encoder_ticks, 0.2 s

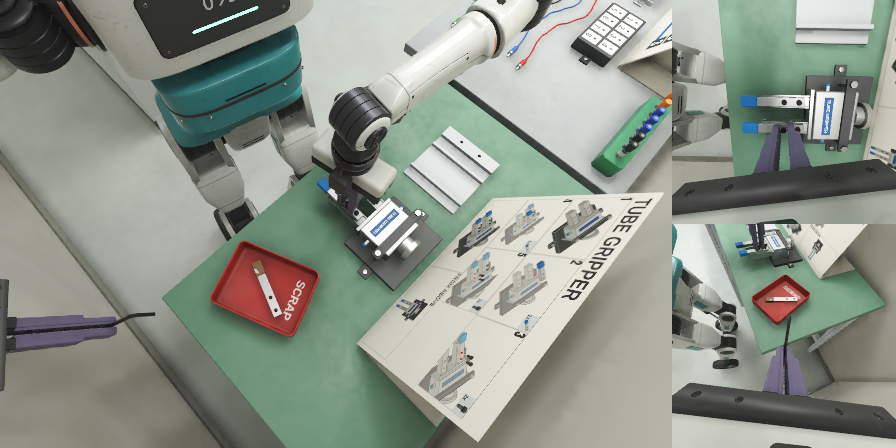R joints 78 91 -75 103 -58 77 -64, 404 -364 141, 16 55 -82, 96 -28 0, 4. L joints 94 28 -97 112 -89 84 -163, 385 74 64, 0 0 -100, 92 40 0, 13. Torso joints 353. Base. Camera 605 -102 703, -28 20 -94, 51 86 3
2937,3079,1191,3221,1387,2919,1315,4,3115,2365,945,3321,1038,3003,198,13,353,0,0,2048

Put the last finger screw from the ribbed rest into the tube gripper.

2937,3079,1190,3221,1387,2918,1315,0,3119,2362,949,3320,1043,3008,302,13,354,0,0,2048
